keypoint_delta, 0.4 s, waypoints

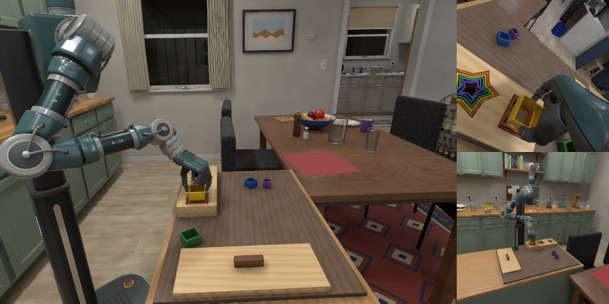R -109 400 773, 0 100 -1, 100 0 2, 33, tips 15 13 124, 15 76 125, 7 45 62, -10 43 56, -22 42 51. Base. Camera 492, -1 34 94, 100 2 0

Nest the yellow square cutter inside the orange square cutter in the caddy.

R500510501514500499484500499t501512498i501488498m500500500r500499500l500500500 B500500500
